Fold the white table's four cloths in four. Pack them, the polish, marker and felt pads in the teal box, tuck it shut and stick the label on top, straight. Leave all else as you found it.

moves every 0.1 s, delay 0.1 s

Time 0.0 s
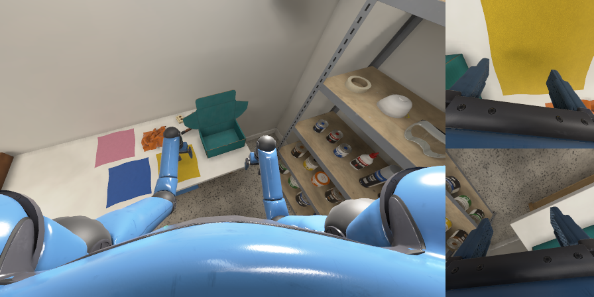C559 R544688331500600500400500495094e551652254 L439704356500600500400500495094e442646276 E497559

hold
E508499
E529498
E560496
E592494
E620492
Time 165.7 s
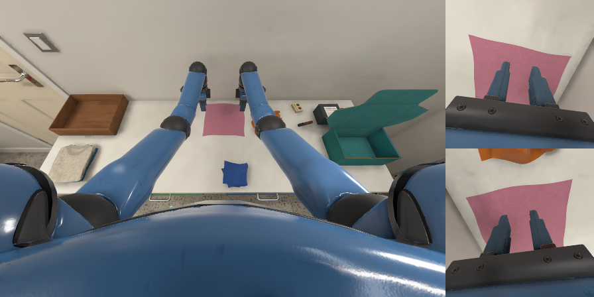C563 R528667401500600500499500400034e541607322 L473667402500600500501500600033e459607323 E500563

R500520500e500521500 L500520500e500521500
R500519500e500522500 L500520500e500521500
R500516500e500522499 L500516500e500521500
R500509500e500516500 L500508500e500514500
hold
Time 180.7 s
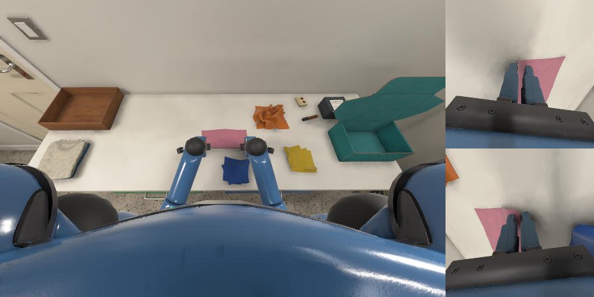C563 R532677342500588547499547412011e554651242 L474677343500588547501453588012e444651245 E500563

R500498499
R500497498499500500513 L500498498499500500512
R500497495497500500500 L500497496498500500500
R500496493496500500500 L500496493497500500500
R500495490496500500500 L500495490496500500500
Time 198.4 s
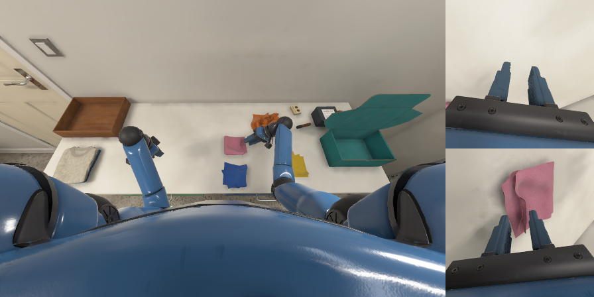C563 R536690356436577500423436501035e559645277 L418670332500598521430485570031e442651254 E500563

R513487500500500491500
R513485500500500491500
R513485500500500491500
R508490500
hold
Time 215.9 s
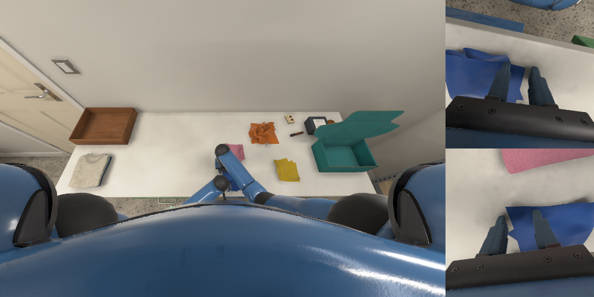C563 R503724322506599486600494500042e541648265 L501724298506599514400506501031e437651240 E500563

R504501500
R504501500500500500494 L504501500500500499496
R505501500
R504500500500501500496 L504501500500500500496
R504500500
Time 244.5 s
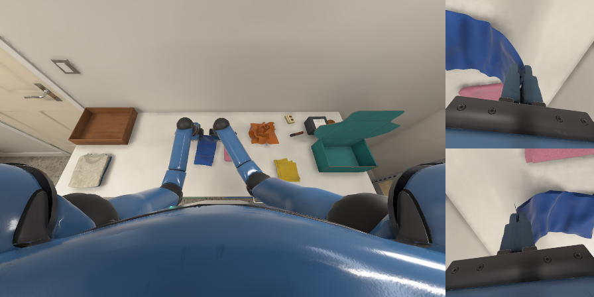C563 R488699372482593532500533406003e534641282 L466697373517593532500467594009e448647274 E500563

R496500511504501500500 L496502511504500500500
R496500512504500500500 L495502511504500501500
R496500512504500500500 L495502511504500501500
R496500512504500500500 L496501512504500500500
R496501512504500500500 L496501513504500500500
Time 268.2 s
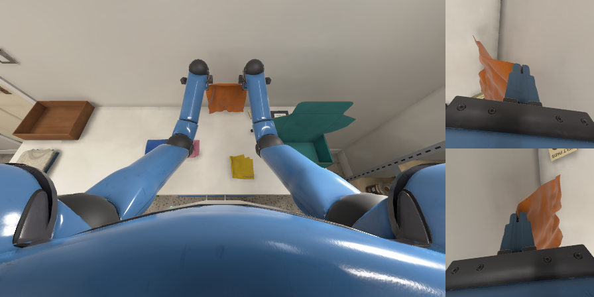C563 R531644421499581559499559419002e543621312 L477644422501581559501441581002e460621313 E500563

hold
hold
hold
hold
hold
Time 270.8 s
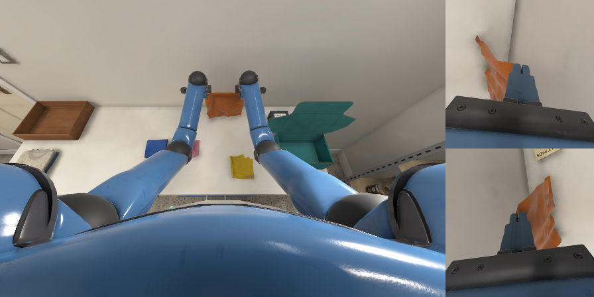C563 R528656416501583555499555417002e541626307 L474656416501583555501445583002e458626308 E500563

R501518481497500500500 L498518481498499501500
R501519479498500500500 L498519480497499501500
R501519479498500499500 L498519479497500500500
R501520478497500499500 L498520478497500500500
R500520477497501500500 L498520477
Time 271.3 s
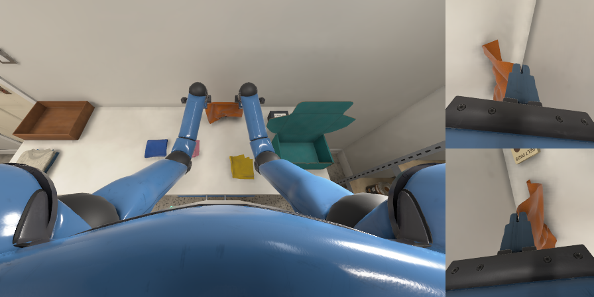C563 R527666405500586552499552414002e542634297 L474666405501586552501448586002e456634298 E500563

R501520477497501500500 L498520477497499501500
R501520477497500500500 L498520477
R501520478497500500500 L499520479497500500500
R501520479 L499520480497500500500
R501520480497500499500 L498520480496500501500
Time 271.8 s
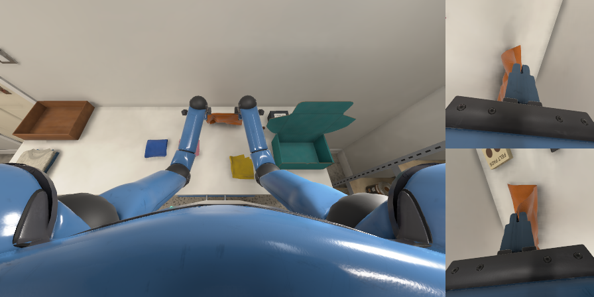C563 R527676394500588548499548412002e543639289 L473676395501588548501452588002e455639290 E500563

R501521480495500499500 L498521480496500501500
R501522480495500500500 L498522480495499500500
R501522479495501500500 L498523479495499500500
R501522479495501500500 L499523479495500501500
R501523479495500499500 L499522479495500501500
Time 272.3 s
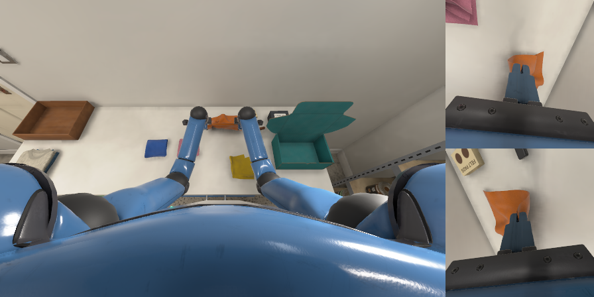C563 R527687383500591541499541409002e544643282 L473687384501591541500459591002e454643282 E500563

R501523479495500499500 L499522479495500500500
R501521480495500500500 L499522479495500500500
R501520480495500500500 L498521480495499501500
R501519480495500500500 L499519481495499501500
R501517481495500500500 L499517481495500500500
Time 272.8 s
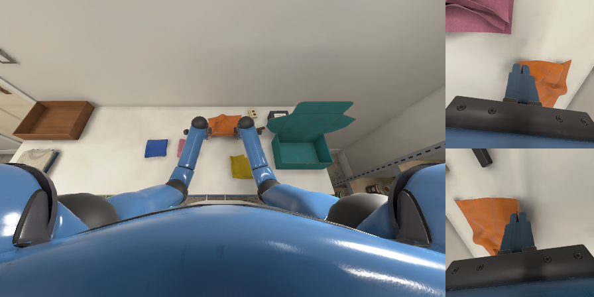C563 R527698373500594534499534406002e545646275 L473698373500594534501466594002e453646276 E500563

R501514483495500499500 L499514482495500500500
R501512483494500499500 L498512483494500501500
R501511483493501500500 L499511484493500501500
R501510485493501500500 L499510485493500500500
R501509486493500499500 L499509486493500500500
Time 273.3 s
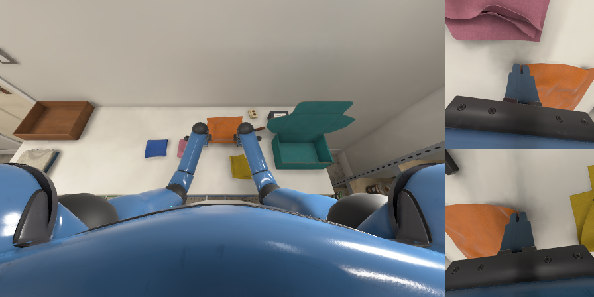C563 R527705364500597524499524403002e546647272 L473705364500597524501476597002e452647273 E500563

R501507486493500499500 L499508487494500501500
R501506488494500500500 L499506488494499501500
R501504492496500500500 L499503492
L499501496498500500500
hold
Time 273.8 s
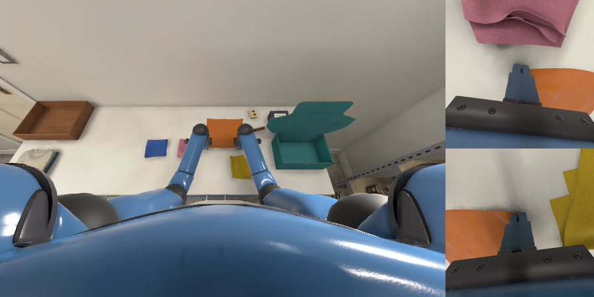C563 R527708358500599514499514401002e546647272 L473708358500599515500485599002e452647273 E500563

hold
R501500499500500500510 L499501499500500501510
R501500498500500500514 L499501499500500501514
R501501497 L499501497
R500501497500500500517 L499501496499500500522
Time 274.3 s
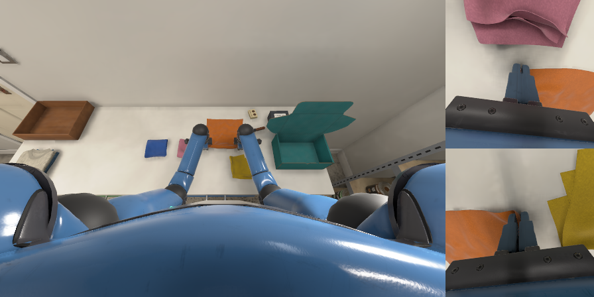C563 R527708357500599514499514401014e546647271 L473708358500599514501486599002e452647272 E500563

R500500496 L500500496
R499499495500500500503 L500499495500500500505
R499497491 L500497491
R500495488500500500503 L500495488500500500503
R500492487 L500492488
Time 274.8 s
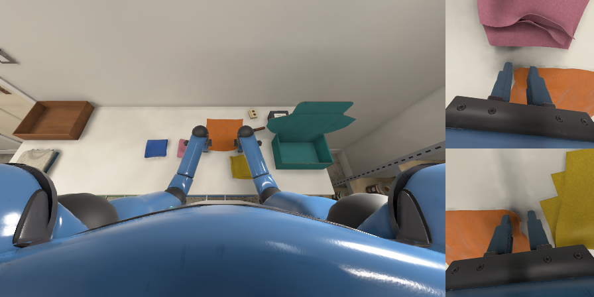C563 R527708354500599514499514401030e547648268 L473707354500599514501486599030e451648269 E500563

R500489488499500500500 L500489488
R500486492498500500500 L500486491499500500500
R500483495497500500500 L500484495497500500500
R500479497496500500500 L501480498496500500500
R500478499497500500500 L501478499496500500503
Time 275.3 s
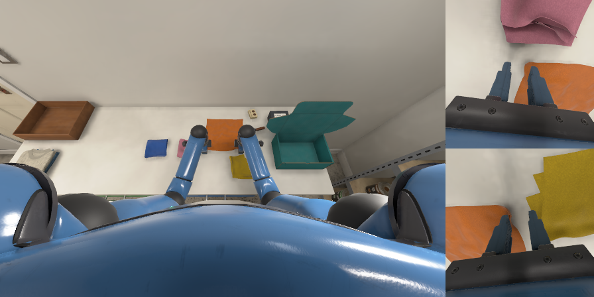C563 R527700349500599511499511401030e547649266 L473700350500599511501489599030e451649266 E500563

R500486499498500499500 L500485499
hold
hold
R500500500
hold
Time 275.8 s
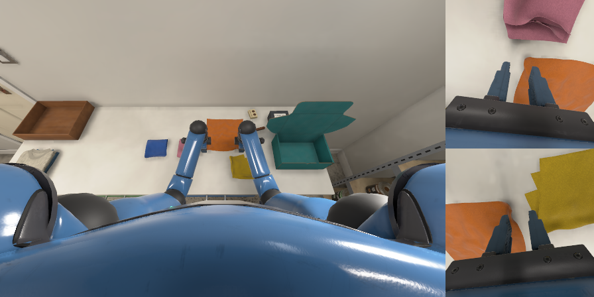C563 R527695349501600508499508400030e547648267 L473695349500600509501491600033e451648268 E500563

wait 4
R501499499
hold
hold
hold
R497500512499500500500 L499500511499500500500
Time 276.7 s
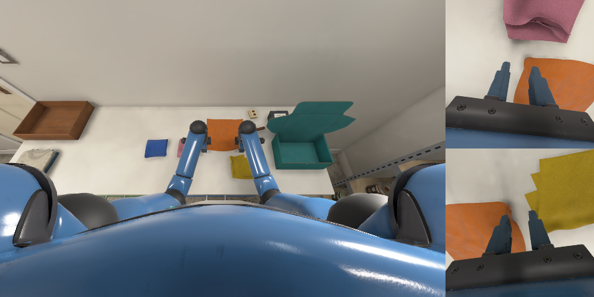C563 R527695349501600508499508400030e547648267 L473695349500600509501491600033e451648268 E500563

R495501523498500500500 L498501523498500500500
R496502528498500500500 L498503528498500500500
R497504528498500500500 L498504528498500500500
R498503527498500501500 L499503527498500500500
R499502525498500501500 L499502525498500500500
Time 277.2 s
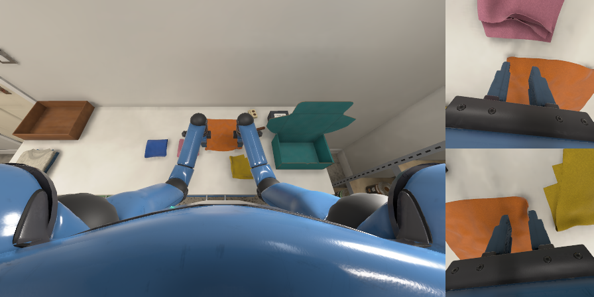C563 R526696359501600505499505400030e544644279 L472696360500600505501495600033e453644279 E500563

R500503525498500500500 L500503525498500500500
R501504526 L501504526
R503505527499500500500 L501505527499500500500
R504506525 L501506526499500500500
R504506520499500500500 L501506521499500500500
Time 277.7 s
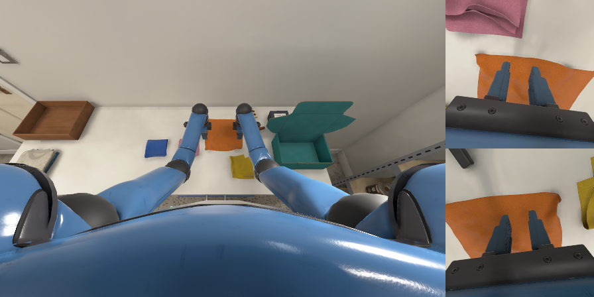C563 R526699374500600501499501400030e542636295 L472699375500600502501498600033e456636296 E500563

R504507515499500500500 L501507514499500500500
R505510509 L502510508
R505513505500500500500 L503513505
R504514503 L503513503
R504513502 L502512502
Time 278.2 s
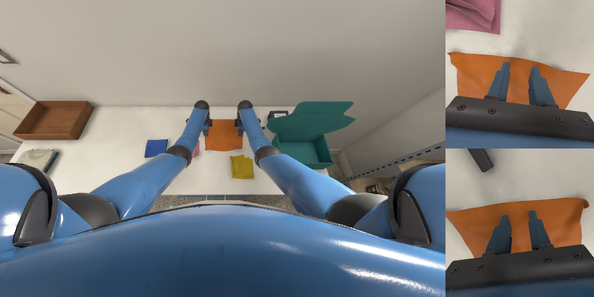C563 R529704382500600499499499400030e542628305 L474704382500600500501500600033e457627306 E500563

R502510501 L501510501
R500506500 L500507500
R500505499 L500505499
R500504499 L500504499
R500502499500500500503 L500503500
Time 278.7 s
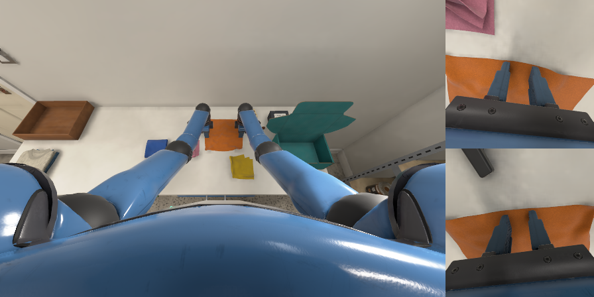C563 R530710382500600500499500400030e542626307 L474710383500600500501500600033e458625309 E500563

R500503500 L500503500500500500497
hold
R500503500500500500503
R500503500500500500497 L500503500499500500509
hold
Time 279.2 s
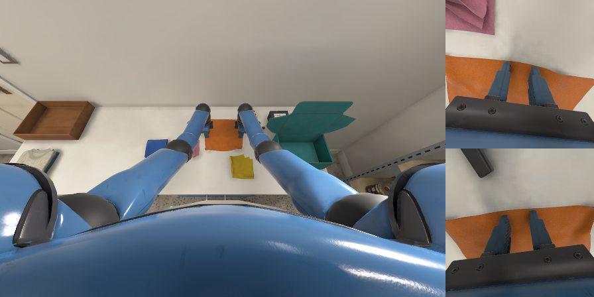C563 R530710383500600500499500400033e542625308 L474710384500600500501500600030e458624310 E500563

hold
hold
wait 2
R500503500500500500497 L500503499500500500496
R500503500500500500496
R500503499500500500508
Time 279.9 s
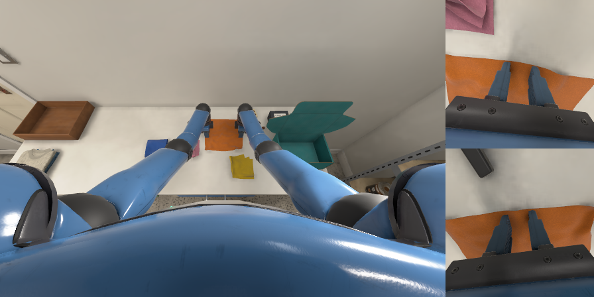C563 R530710383500600500499500400030e542625308 L474710384500600500501500600032e458624310 E500563

hold
hold
hold
R500503500499500500496 L500503499500500500496
hold
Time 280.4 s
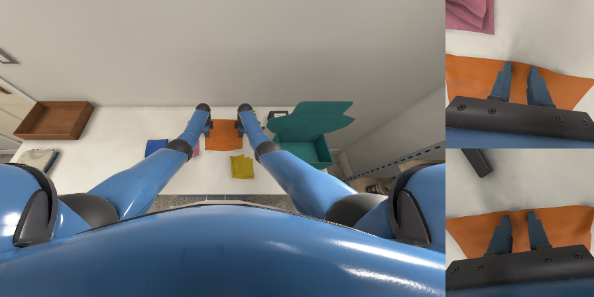C563 R530710383500600500499500400028e542626308 L474710384500600500501500600028e458624310 E500563

hold
hold
hold
hold
R500503499500500501496 L500503499499500500495
hold
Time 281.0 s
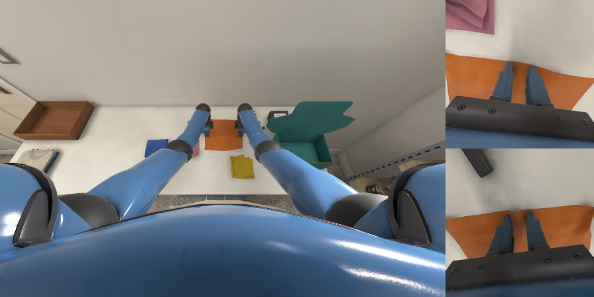C563 R530710383501600500499500400024e542625309 L474710383500600500501500600024e458624310 E500563

hold
hold
L499503499
hold
R501503499500500500496 L500503499500500500496
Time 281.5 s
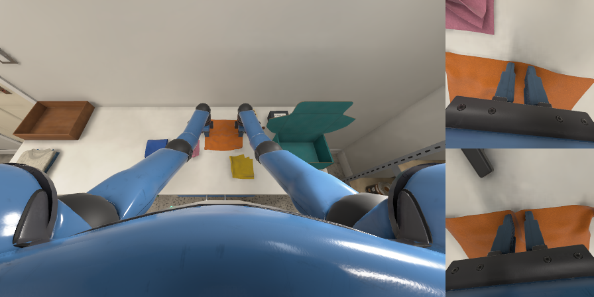C563 R529710383500600500499500400020e542626308 L474710384500600500501500600020e458624310 E500563

hold
R500503499499500500496
hold
hold
hold
R500503500500500500495 L499503499500500500496
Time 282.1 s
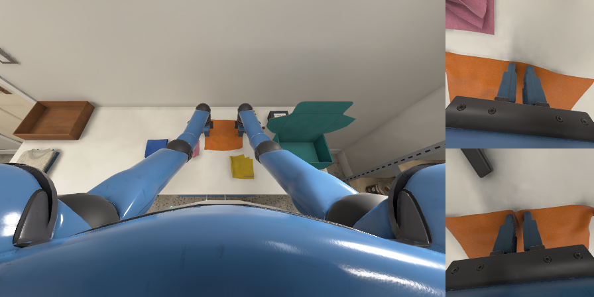C563 R529710383500600500499500400016e542625308 L474710383500600500501500600016e458624310 E500563

hold
L500503499499500500496
hold
hold
hold
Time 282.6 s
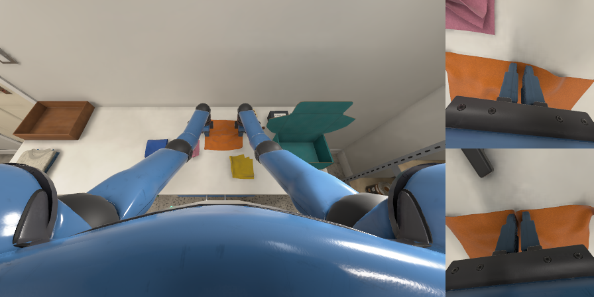C563 R529710383500600500499500400011e542625309 L474710383500600500501500600012e458624310 E500563

R501503499500500500497 L500503500500500500497
R500503499500500500506 L500503500500500500505
hold
hold
hold
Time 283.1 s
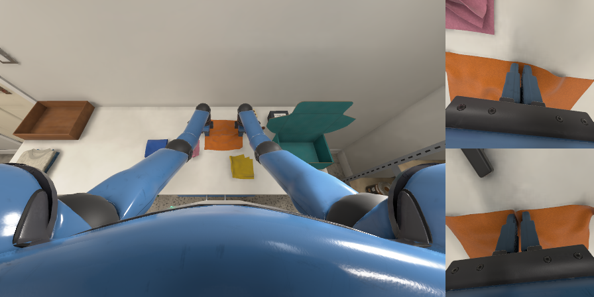C563 R529710383500600500499500400011e542626308 L474710384500600500501500600008e458624310 E500563

hold
R500503500499500500497 L499503499500500500505
hold
hold
hold
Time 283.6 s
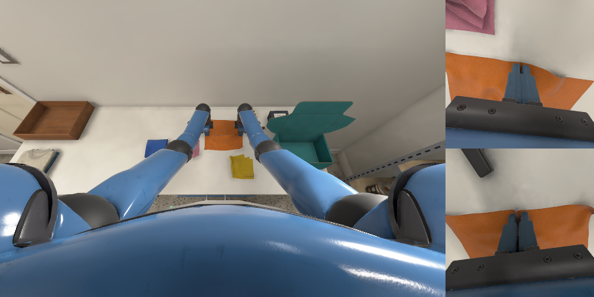C563 R529710383500600500499500400007e542625309 L474710383500600501501499600003e458625310 E500563

L500503500
R501503499500500500505
R501503499500500500495 L500503500499500500490
hold
L499503499
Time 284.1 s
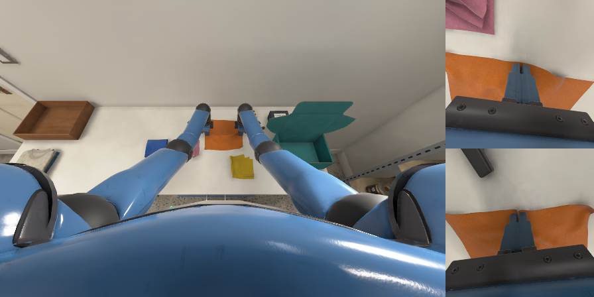C563 R530710383500600500499500400002e542625308 L474710384500600500501500600003e459624310 E500563

hold
hold
hold
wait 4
L500500499500500500510
L500496499500500500508
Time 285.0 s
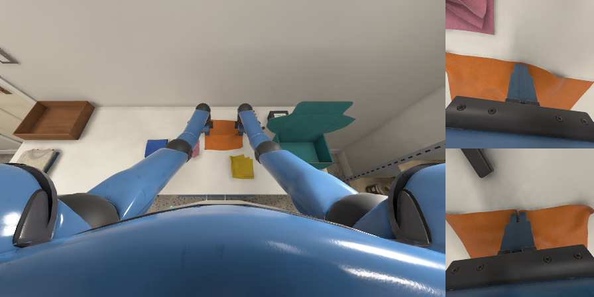C563 R530710383500600500499500400002e542625308 L474710384500600500501500600000e458624310 E500563

L501494500
L501494501500500500519
hold
L500499500500500500525
L501499500
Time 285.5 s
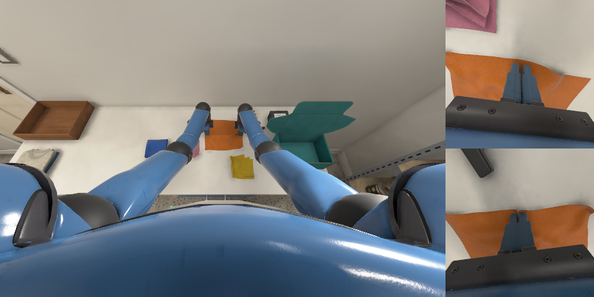C563 R530710383500600500499500400002e542626308 L474707383500600500501500600006e458626308 E500563

hold
hold
L500500500500500500513
hold
hold
